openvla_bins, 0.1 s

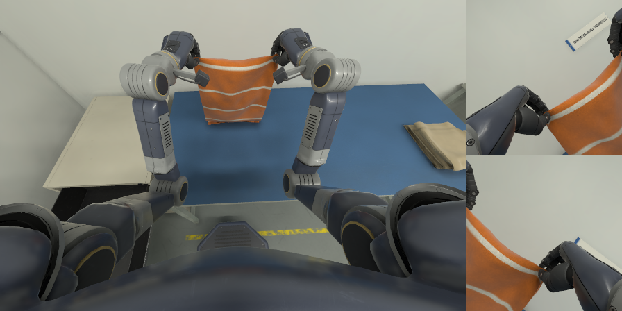R 135 -311 498, -19 -20 96, -21 -95 -24, 0, tips 16 46 121, 20 59 126, 3 53 124, -12 50 122, -28 51 109. L -116 -296 488, 13 -21 97, -14 96 23, 0, tips 18 -47 121, 19 -61 126, 4 -55 125, -12 -50 122, -28 -52 109. Base. Head -3 60. Camera 904, 0 -49 -87

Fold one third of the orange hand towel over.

129 141 130 125 127 126 0 128 128 128 128 128 128 128 128 128 128 128 128 128 128 128 128 141 130 126 128 128 0 128 128 128 128 128 128 128 128 128 128 128 128 128 128 128 128 128 128 128 128
